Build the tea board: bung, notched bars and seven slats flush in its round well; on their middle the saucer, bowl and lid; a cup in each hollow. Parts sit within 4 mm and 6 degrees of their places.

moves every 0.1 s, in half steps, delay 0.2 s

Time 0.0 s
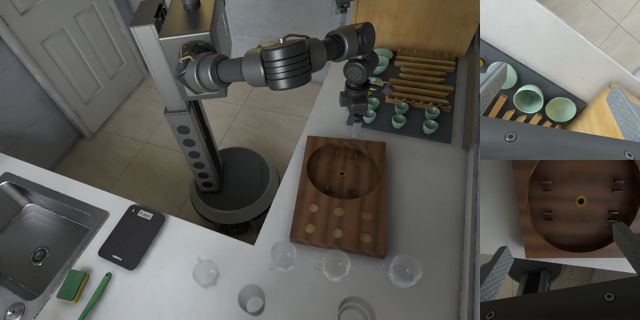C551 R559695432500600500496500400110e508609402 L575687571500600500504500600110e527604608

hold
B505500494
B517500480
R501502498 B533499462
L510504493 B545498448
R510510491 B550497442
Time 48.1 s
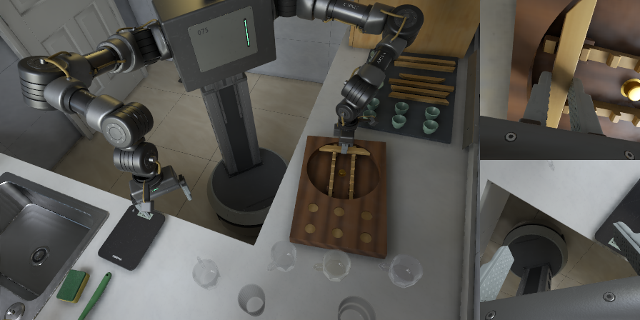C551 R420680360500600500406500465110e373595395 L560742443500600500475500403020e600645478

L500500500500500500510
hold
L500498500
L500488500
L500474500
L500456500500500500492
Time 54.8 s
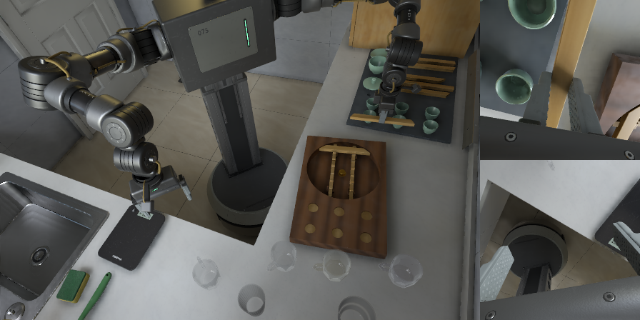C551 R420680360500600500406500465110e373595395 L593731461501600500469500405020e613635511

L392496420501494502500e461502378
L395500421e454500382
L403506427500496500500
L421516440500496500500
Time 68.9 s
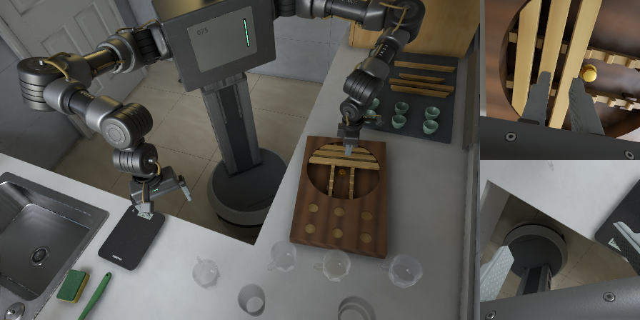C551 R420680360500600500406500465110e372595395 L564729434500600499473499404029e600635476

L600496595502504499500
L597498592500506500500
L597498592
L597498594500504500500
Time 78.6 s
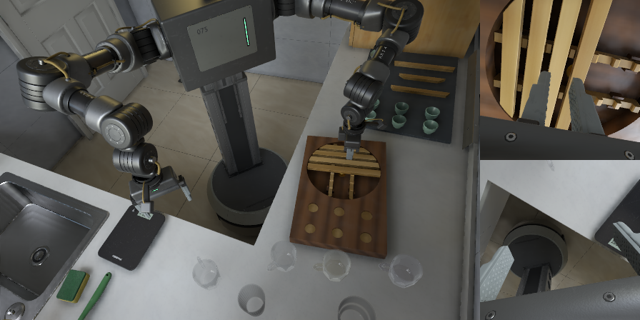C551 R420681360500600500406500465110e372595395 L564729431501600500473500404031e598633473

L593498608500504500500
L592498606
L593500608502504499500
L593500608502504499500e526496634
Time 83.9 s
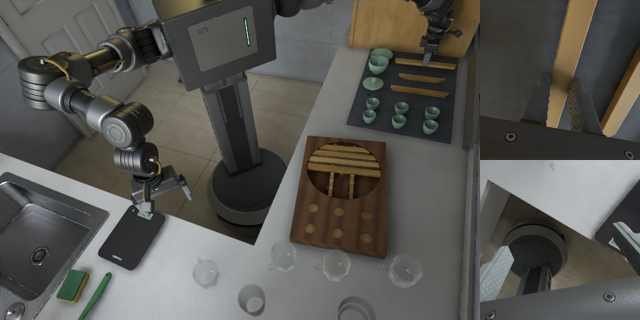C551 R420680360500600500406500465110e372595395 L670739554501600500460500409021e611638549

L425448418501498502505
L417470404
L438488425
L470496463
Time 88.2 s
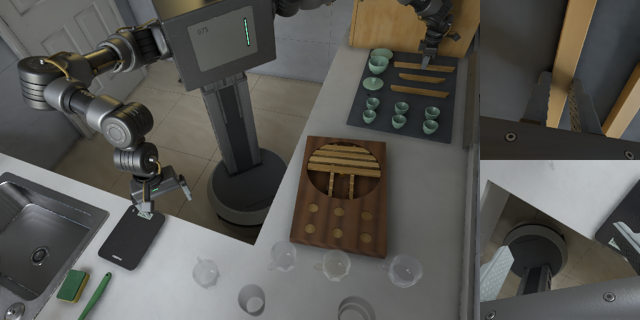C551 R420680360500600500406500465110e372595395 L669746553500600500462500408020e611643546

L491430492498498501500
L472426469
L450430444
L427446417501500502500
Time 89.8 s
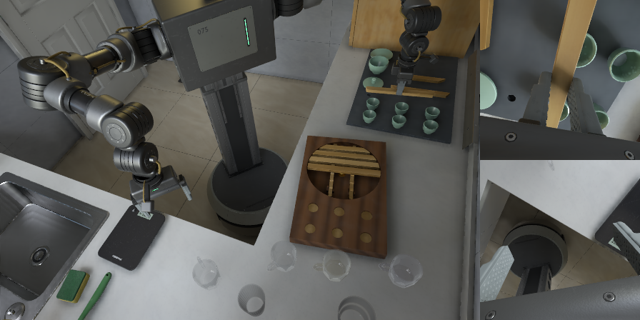C551 R420680360500600500406500465110e372595395 L617725489501600500468500405020e612633545

L410498394501498502500e507504379
L410500394501496502500e500502375
L410500395e491506371
L410500394500498500500e481496368
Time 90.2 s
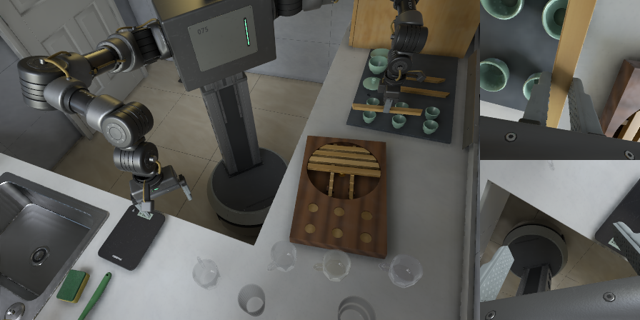C551 R420680360500600500406500465110e372595395 L599726468500600500470500405020e614634521

L410498395500498500500e472492366
L410498395498496501500e461482363
L412498395e452484366
L411496393500498500500
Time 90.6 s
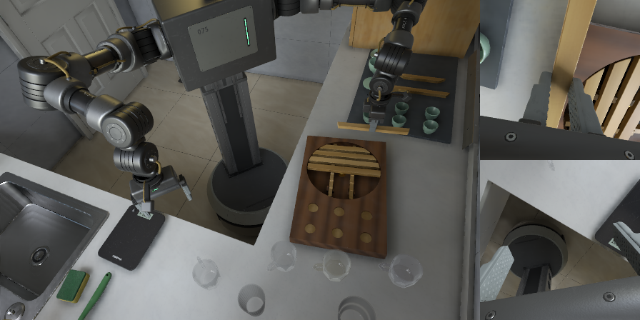C551 R420680360500600500406500465110e372595395 L578725443500600500472500404020e609633494

L413504397500498500500
L413508397498496501500
L417518404
L432534420
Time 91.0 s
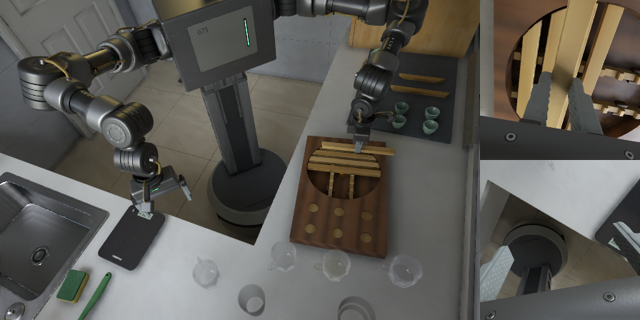C551 R420680360500600500406500465110e372595395 L563726424500600500474500404020e596633469

L452548443
L477552471
L493546492e484524488
L502536501500498500500
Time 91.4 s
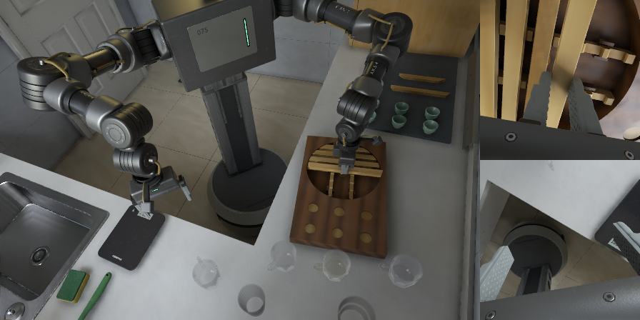C551 R420680360500600500406500465110e372595395 L552736411500600500474500403020e584640456

L502528501
L501522502
L500518500
L500512500
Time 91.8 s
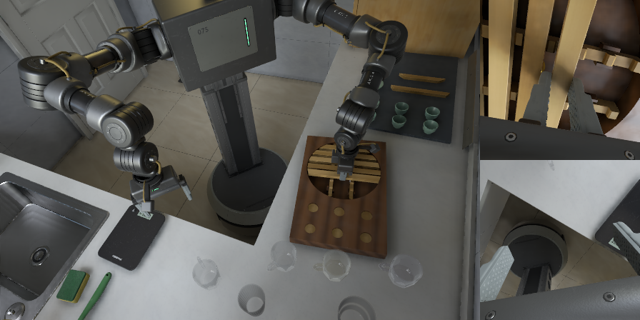C551 R420680360500600500406500465110e372595395 L552741412500600500475500403021e582643456

hold
hold
hold
L500500500500500500510
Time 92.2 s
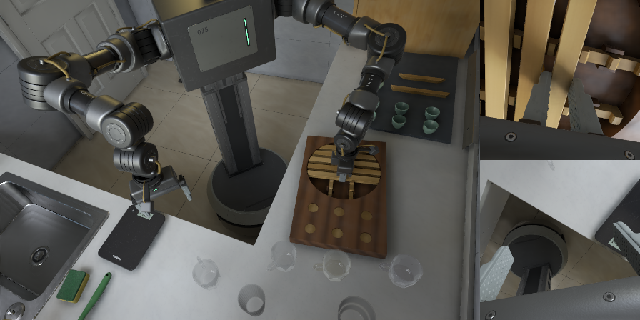C551 R420680360500600500406500465110e372595395 L552743412500600500475500403021e582644456

hold
hold
hold
hold
L501500502500500500492
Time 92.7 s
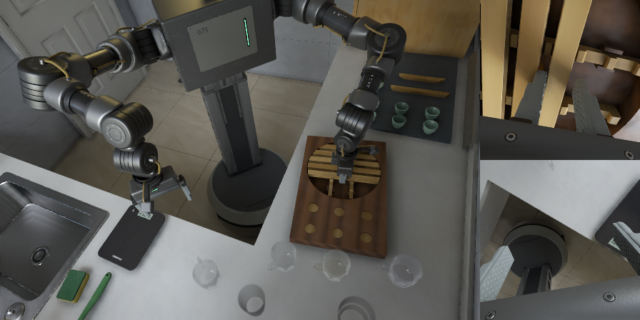C551 R420680360500600500406500465110e372595395 L552743412500600500475500403030e582644456

L501498502
L501486502
L500470500
L500452500
L506442505
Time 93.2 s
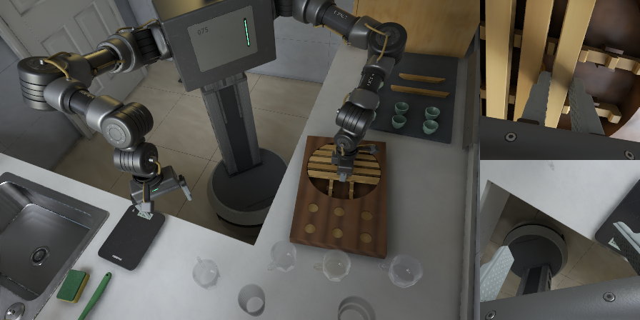C551 R420680360500600500406500465110e372595395 L552740412500600500475500403022e583642456

L521446523500502500500
L545460547500504500509
L572474572
L589484588500504500500e575482590
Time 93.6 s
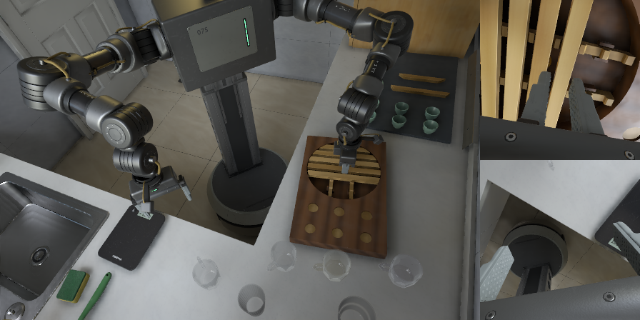C551 R420680360500600500406500465110e372595395 L556730416500600500474500404022e589636461

L598492598500504500500e575484605
L597496600500504500500e569488611
L596498598500504500500e560492616
L596500598500504500500e551494620
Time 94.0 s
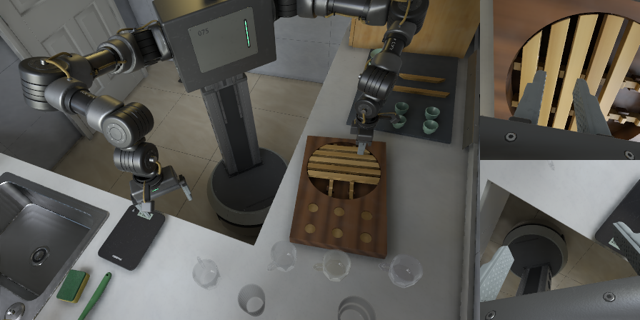C551 R420680360500600500406500465110e372595395 L575727435500600500471500404031e604633482

L598498598500504500500e543494621
L599498600502506499500e532492620
L596498598
L596498598500504500500
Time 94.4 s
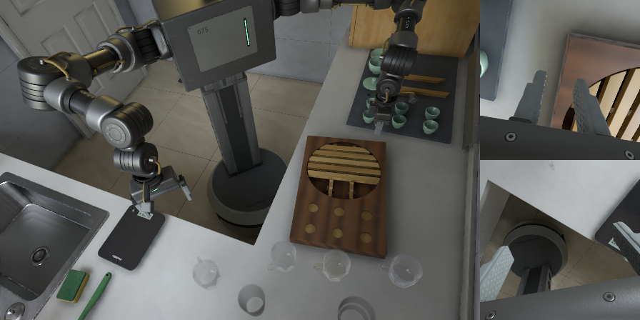C551 R420680360500600500406500465110e372595395 L595727455500600499468500405031e612631507

L596498598500504500500
L598498598500504500500
L598498598502504499500
L598498598502504499500
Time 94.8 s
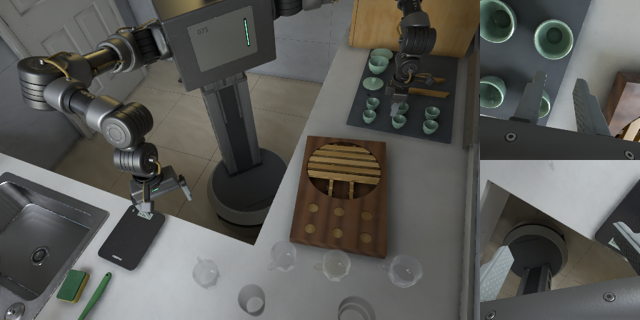C551 R420680360500600500406500465110e372595395 L614727475500600500465499406031e614632530

L596498597499506498500
L595498595499506498500
L593498595
L587498589500504500500
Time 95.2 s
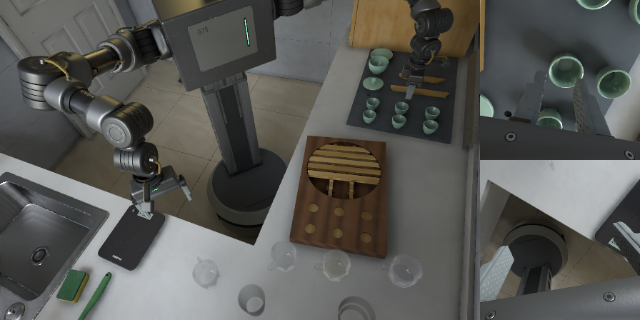C551 R420680360500600500406500465110e372595395 L636726497500600500462500408031e612632546

L575500578
L560500559502504499500
L541498540
L525498522
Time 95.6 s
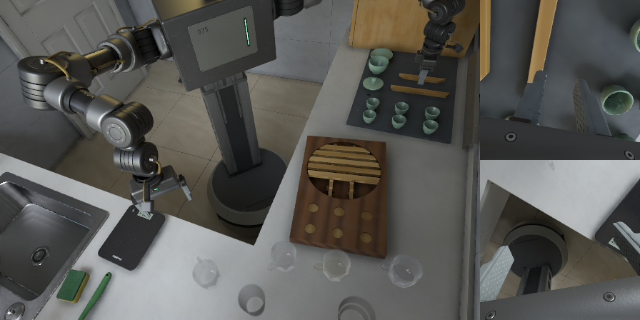C551 R420680360500600500406500465110e372595395 L650726512499600500460500409031e611633551

L512498511499500498500
L503500503
hold
hold
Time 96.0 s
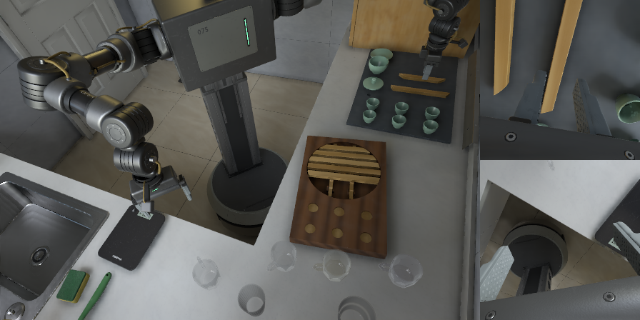C551 R420680360500600500406500465110e372595395 L652726514500600500459500409031e610633552

hold
L500512500
L500528500
L498552501
L498570501
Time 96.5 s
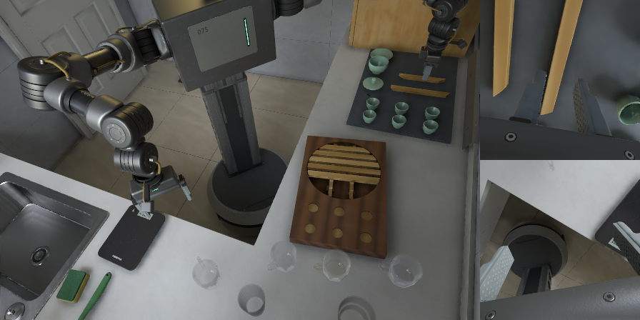C551 R420680360500600500406500465110e372595395 L652729514500600500459500409031e611633551

L500572500
L500562500
L500544500
L498530501
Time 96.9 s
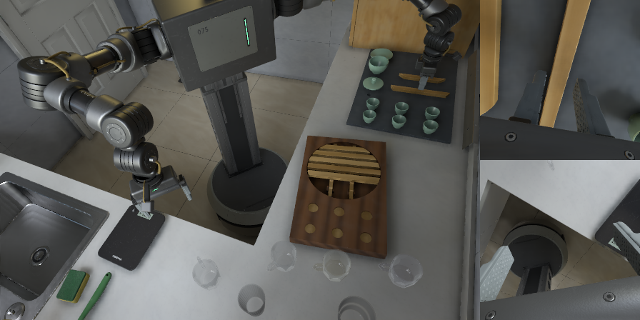C551 R420680360500600500406500465110e372595395 L652742514500600500459500409031e612636545

hold
L500504500
hold
L500500500500500500485
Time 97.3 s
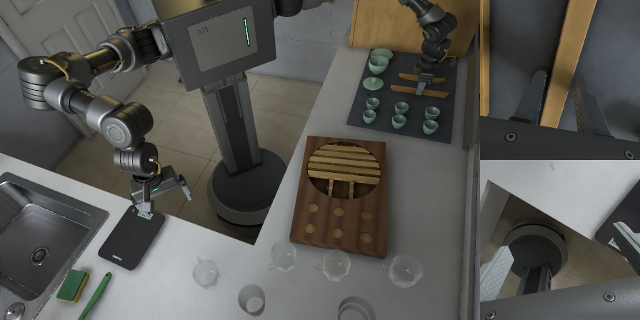C551 R420680360500600500406500465110e372595395 L652746514500600500459500409031e612638543

hold
hold
hold
hold
hold
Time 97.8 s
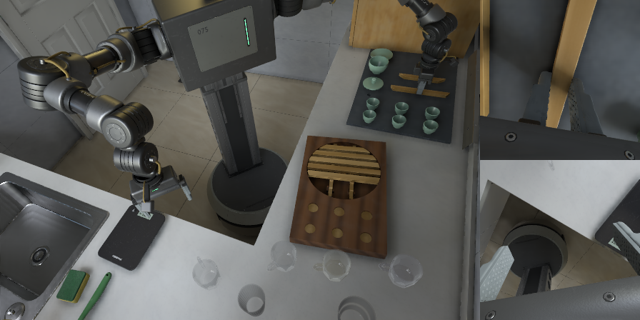C551 R420680360500600500406500465110e372595395 L652746514500600500459500409020e612638543

L500484500
L499466498
L494450495
L486446489
L464452463
